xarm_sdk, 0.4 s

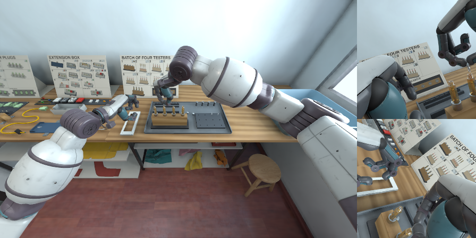R 722 74 172, 1 1 -100, 77 64 1, 0, tips 24 47 133, 28 66 136, 9 54 83. L 703 218 134, 45 -40 -80, -85 7 -51, 10, tips 24 -36 133, 26 -80 135, 9 -54 92. Base. Head 0 45. Camera 231 0 545, 71 0 -71, 0 -100 0
right.set_servo_cartesian([722.4, 73.8, 172.0, 179.5, 0.0, 130.0])
right.set_gripper_position(0)
right.move_thumb(24.3, 47.1, 133.4)
right.move_index(27.9, 65.8, 135.9)
right.move_middle(8.8, 54.3, 82.8)
left.set_servo_cartesian([702.7, 218.5, 134.2, -147.3, -17.8, -105.8])
left.set_gripper_position(75)
left.move_thumb(23.8, -36.3, 133.2)
left.move_index(26.5, -80.0, 135.2)
left.move_middle(8.7, -54.2, 92.4)
base.move(0.0, 0.0, 0.0)
head.move(0.0, 45.0)

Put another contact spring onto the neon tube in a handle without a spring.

right.set_servo_cartesian([722.4, 75.0, 162.1, 179.5, -0.1, 130.0])
right.move_thumb(24.9, 50.0, 132.1)
right.move_index(28.5, 62.3, 134.0)
right.move_middle(8.7, 54.3, 83.5)
left.set_servo_cartesian([702.9, 218.3, 134.0, -147.3, -17.8, -105.8])
left.move_thumb(23.9, -35.8, 133.2)
left.move_middle(8.0, -54.0, 92.0)
base.move(0.1, 0.0, 0.0)
